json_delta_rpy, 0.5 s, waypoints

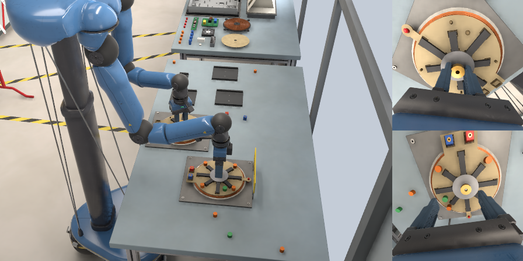R 490 -282 972, 0 0 -100, 8 100 0, 86. L 324 60 917, 0 0 -100, -93 -36 0, 29. Base. Camera 411 -1471 2174, -1 76 -65, 100 1 0

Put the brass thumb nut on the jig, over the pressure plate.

{"right": {"position": {"x": -0.1, "y": -0.6, "z": -0.6}}, "left": {"position": {"x": 0.0, "y": -0.7, "z": -0.5}, "rotation": {"roll": 0.0, "pitch": 0.0, "yaw": -58.0}, "grip": 0.00}}
